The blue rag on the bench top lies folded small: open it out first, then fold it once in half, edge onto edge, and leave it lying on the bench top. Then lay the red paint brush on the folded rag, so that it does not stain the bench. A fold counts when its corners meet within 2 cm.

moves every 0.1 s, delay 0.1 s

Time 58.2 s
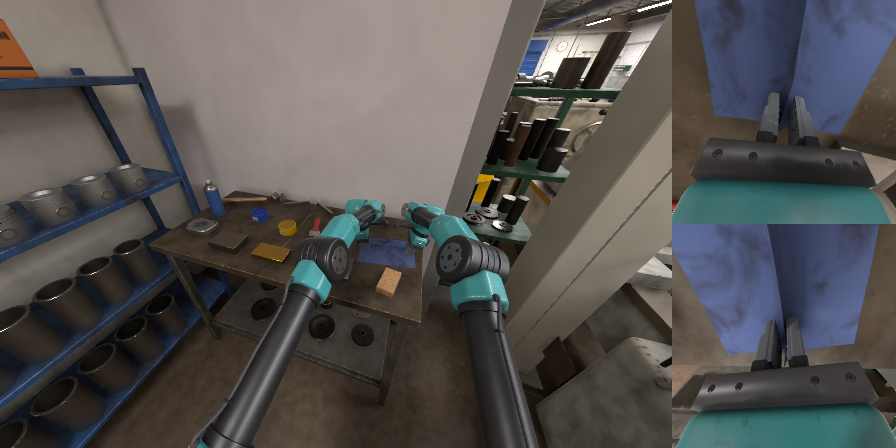C534 R580662431475597505518500598010 L537662439525597496482500402011

L501503499500501500497
R500502500500500500495 L501503499500500500495
L501503500500500500500
R500501500 L500502500
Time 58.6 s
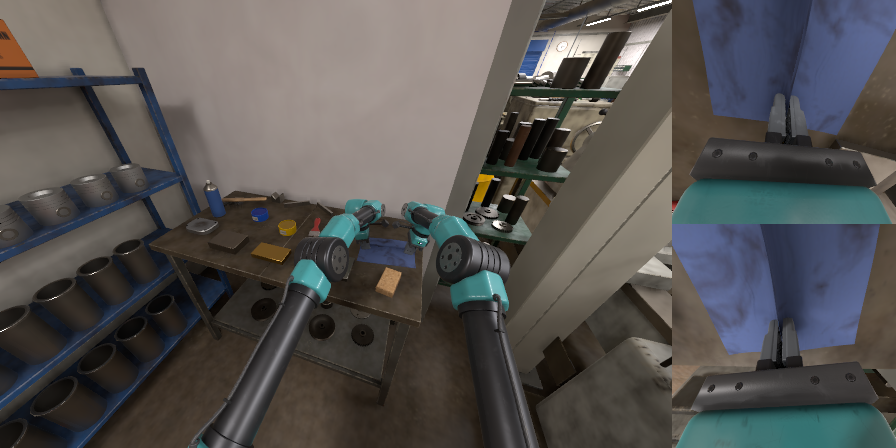C534 R580662431475597505518499598003 L537662439525597496482500402003

hold
R500500500
L500501500
R500495500 L500496500
R500487500 L500487500
R501478501 L500477501
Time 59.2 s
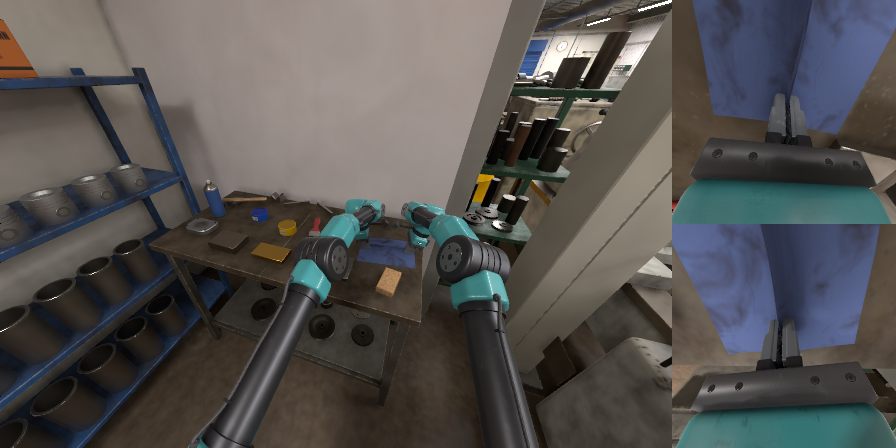C534 R580662431475597505518500598003 L537661439525597496482500402003

R501473501 L500472501
R501470501 L501470502501500500500
R502469501502501500500 L501469504503501499500
R503472502506503499500 L502471507506503499500
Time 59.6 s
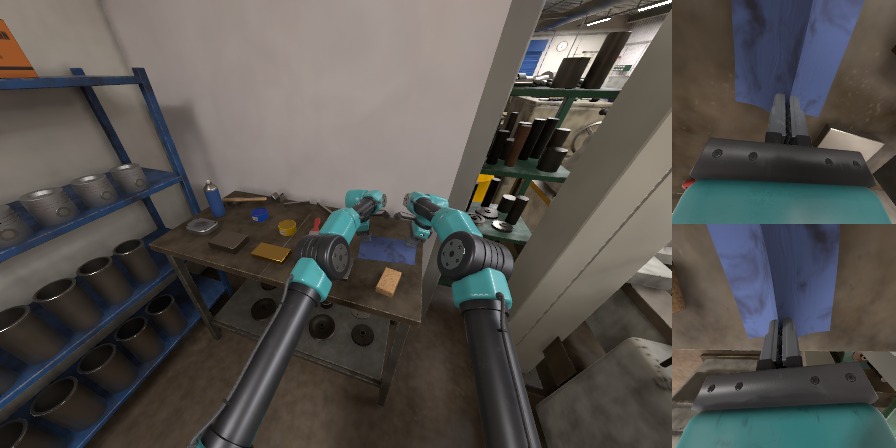C534 R581650432475597505518499598003 L537650440525597496482501402003

R503472503510505497500 L503472510510505498500
R503475503512506497500 L503476511512506497500
R502478502511505498500 L502480510511505498500
R502486501508504499500 L502486508507503499500
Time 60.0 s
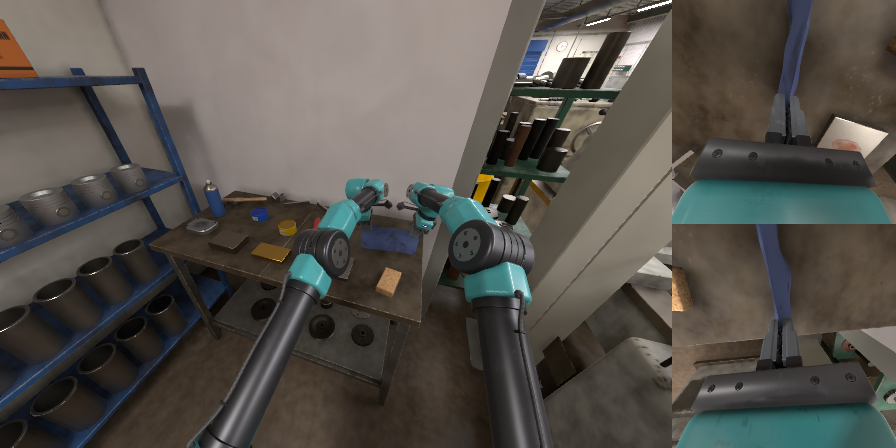C534 R582638433479596519524486596003 L538638443529596507476514404003

R502494500 L500494504503501499500
R501499500
L499500500
hold
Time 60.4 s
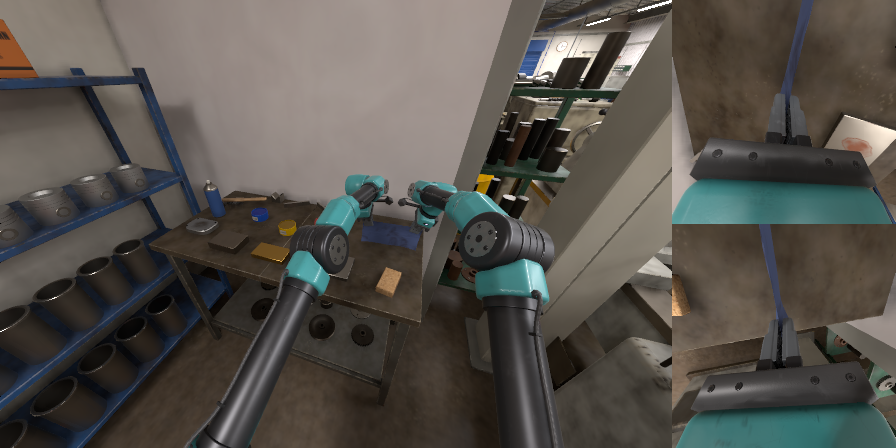C534 R582634433480594527527479594003 L539634445530594512473521406003

hold
hold
hold
hold
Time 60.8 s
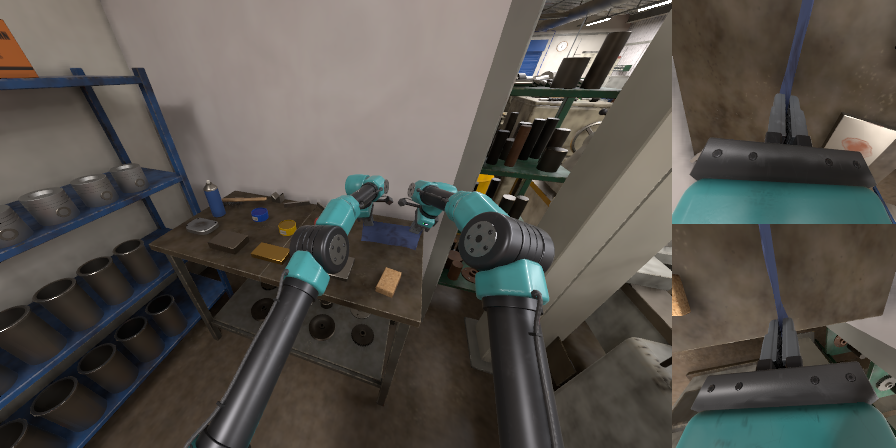C534 R582634433480594527527479594003 L539634445530594512473521406003

hold
hold
hold
hold
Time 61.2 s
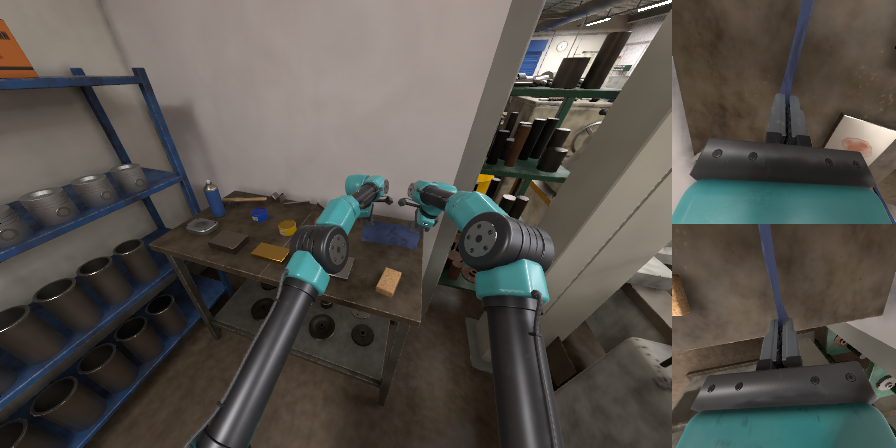C534 R582634433480594527527479594003 L539634445530594512473521406003

hold
hold
hold
hold
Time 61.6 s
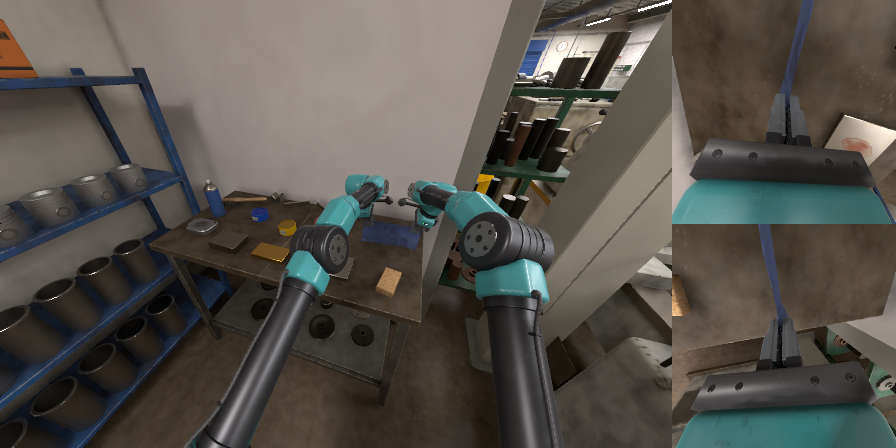C534 R582634433480594527527479594003 L539634445530594512473521406003

hold
hold
hold
hold
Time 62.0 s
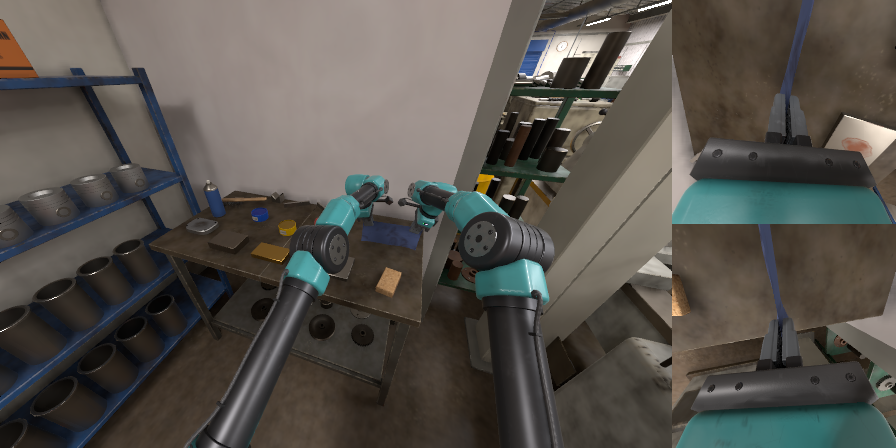C534 R582634433480594527527479594003 L539634445530594512473521406003

R501502500 L499502500
R501510498498500499500 L498510498499500501500
R501518494497500499500 L498517495497500502500
R499520487497500499500 L496519488
R497516480 L494516481499499501500
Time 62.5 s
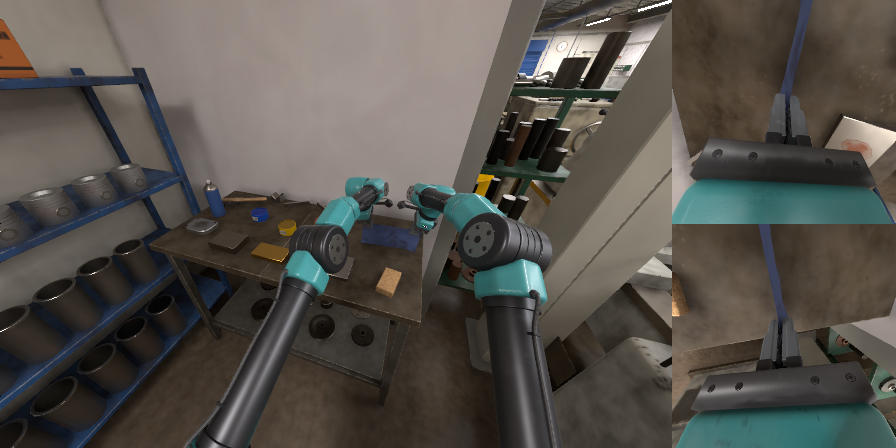C534 R582638432481595524527481595003 L538638444529595510473519406003

R495514477 L492513477
R496514476 L492514477
R495515476 L492515478
R496517477 L492517478
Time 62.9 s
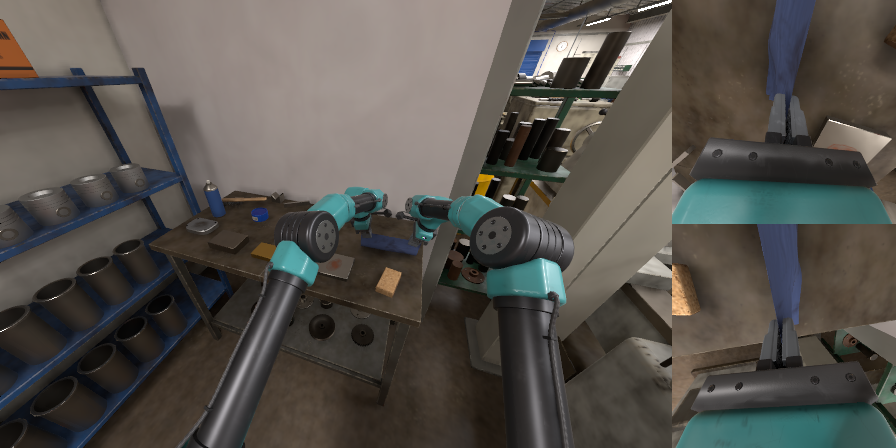C534 R580645423481595523526482595003 L536644435529595510474518405003

R497517481 L493517481
R497517483 L494517484
R498516485 L494517487
R498515487 L495516488
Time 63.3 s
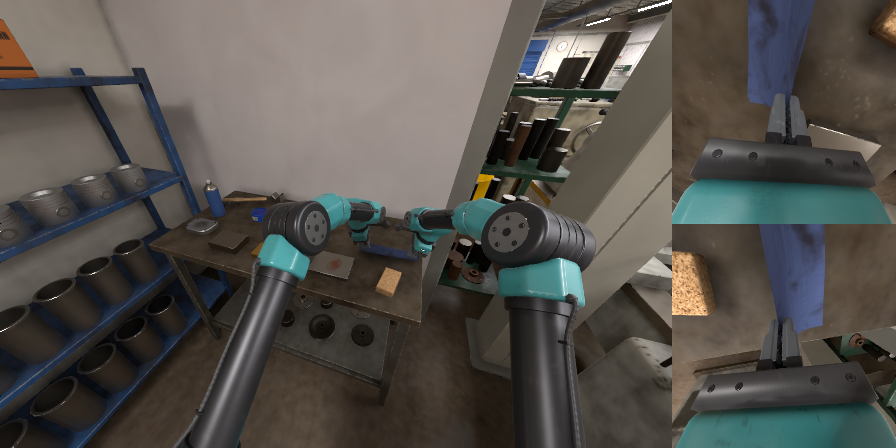C534 R577652414481595523526482595003 L534651427529595510474518405003

R499515489 L495515489
R499514490 L495513490
R500509493 L496508494
hold
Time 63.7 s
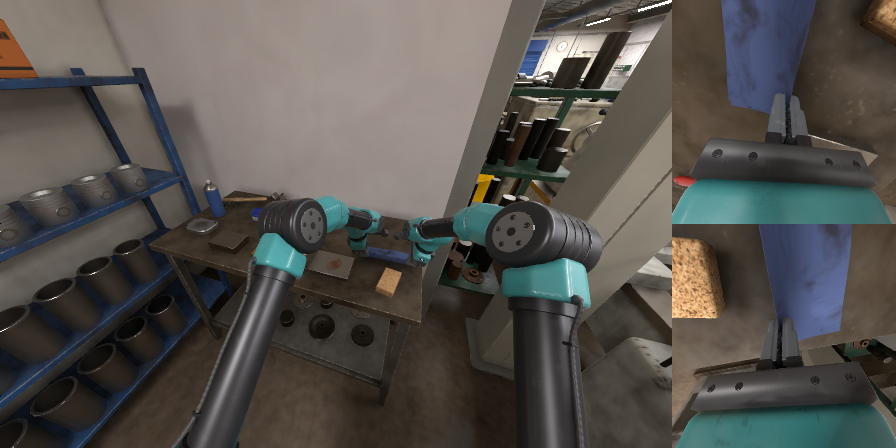C534 R576658410481595524526482595003 L532658422529595510474518405003

L498501500
hold
R501501500500500500513 L498501500500500500513
R500501499501500499500 L498501499501500500500
R500501498503500498525 L498501498503500499526
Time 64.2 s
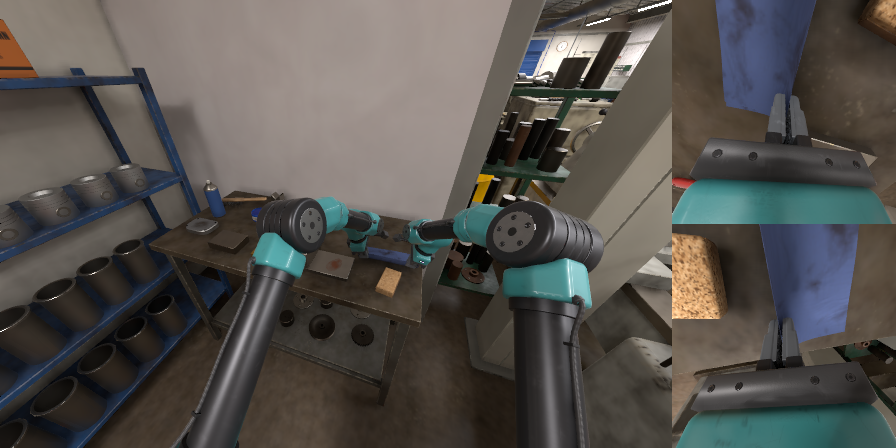C534 R576659409481595524526482595005 L532658421529595510473518405004

R499500497504500498500 L500500496505500499500
R499500495504500499510 L499500494505500499511
R498497492504500499500 L498497492504500499500
R497494489503500499503 L496495490503500499503
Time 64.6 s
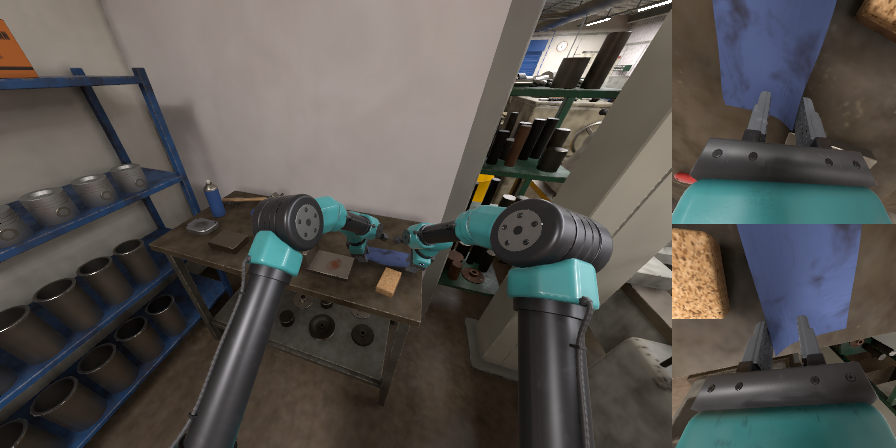C534 R575659407483594528526476594032 L532658420530594516474524407032

R497490489 L497490489500500500500
R499484492499500501503 L497484491498500501504
R500477494496500501500 L497476495496500501500
R502470494493501501500 L496470499494501502505
